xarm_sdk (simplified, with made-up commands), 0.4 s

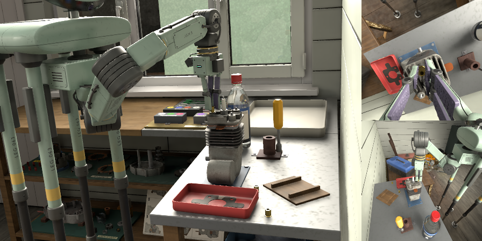R 506 202 234, 0 0 -100, 2 100 0, 12. Base. Camera 1313 -813 536, -65 71 -26, 75 66 -8
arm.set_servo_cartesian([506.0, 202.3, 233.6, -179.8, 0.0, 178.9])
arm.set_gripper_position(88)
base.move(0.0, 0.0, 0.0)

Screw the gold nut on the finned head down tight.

arm.set_servo_cartesian([508.1, 205.0, 233.6, -180.1, 0.1, 125.8])
arm.set_gripper_position(54)
base.move(-0.1, 0.0, 0.0)
